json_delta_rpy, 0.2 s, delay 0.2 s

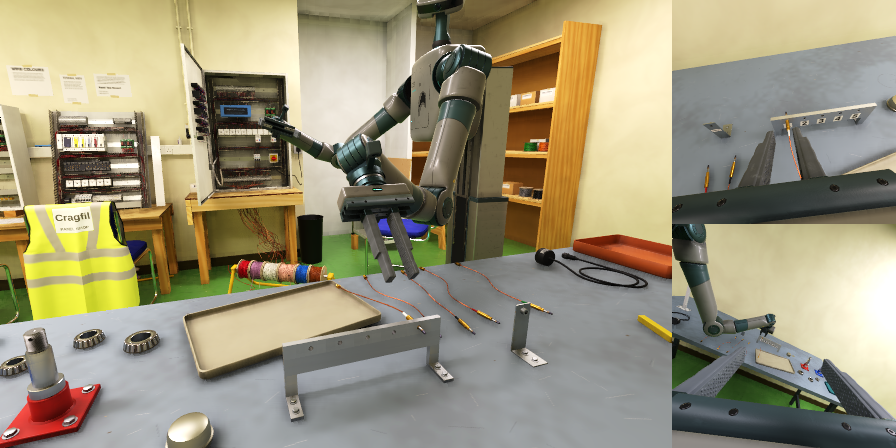R 635 -72 392, -12 99 -10, 94 15 32, 128. L 423 755 128, -14 71 -69, 98 19 0, 30. Camera 582 1255 327, -11 -97 -23, -99 11 -2

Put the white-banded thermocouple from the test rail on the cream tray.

{"left": {"position": {"x": 0.2, "y": 7.1, "z": -6.9}}}
